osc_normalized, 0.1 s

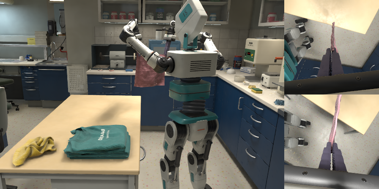R 471 -26 1252, 0 24 -97, 100 0 0, 6. L 470 223 1252, 1 -21 -98, 100 0 1, 3. Base. Camera -1345 980 1442, 88 -39 -26, -40 -92 2

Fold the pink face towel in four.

[0.000, 0.004, -0.001, 0.000, 0.002, 0.013, 0.89, 0.000, 0.004, 0.000, 0.000, 0.000, 0.000, 1.00, 0.071, 0.003, 0.092]
